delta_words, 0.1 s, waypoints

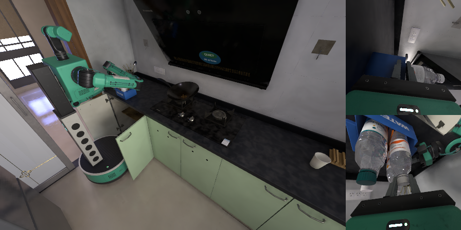R -636 645 1512, 5 79 62, -100 0 8, 30. L -640 789 1616, 97 0 23, 0 -100 0, 14. Base. Camera 1687, -2 63 78, 100 3 0

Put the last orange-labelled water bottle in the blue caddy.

R right 1 down 4 tipnear 1 open 28 L down 4 tipaway 0 open 26 B500500500
